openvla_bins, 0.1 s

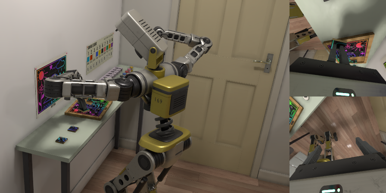R 63 -185 2093, -9 92 39, 65 -25 72, 110. L -336 54 1883, 16 76 63, -76 -31 57, 11. Base. Camera 904, 9 -92 -39

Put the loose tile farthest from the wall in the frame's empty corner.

128 128 128 128 128 128 255 126 122 143 131 96 114 1 128 128 128
